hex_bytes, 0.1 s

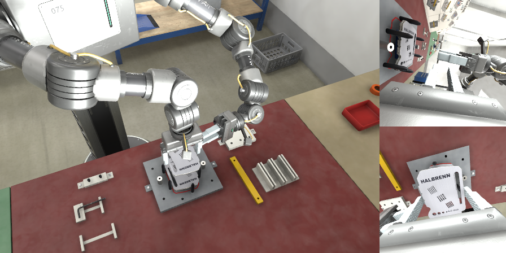R -10 762 478, 0 100 1, -92 0 -38, 99. L 56 755 537, -84 0 -54, 0 -100 -1, 24. Camera 911, 2 79 61, 100 -2 0

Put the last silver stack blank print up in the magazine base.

80180089A80080080037D8F681A72B800800800C88
